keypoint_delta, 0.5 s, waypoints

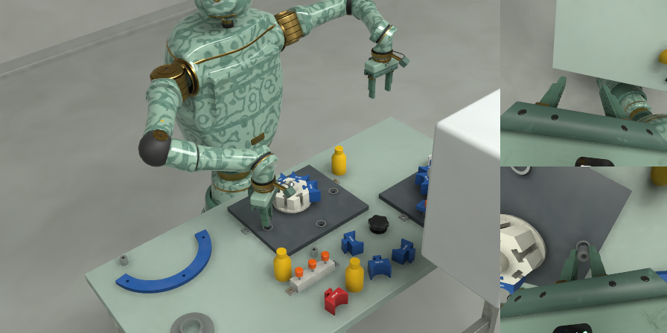R -53 1206 1365, 0 100 0, -34 0 -94, 21. L 350 1095 1860, -1 100 -1, -82 -1 -58, 64. Base. Camera 1244, -5 59 80, 100 8 0

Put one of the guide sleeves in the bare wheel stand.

R499506500495500481509500520 L500500500 B500500500
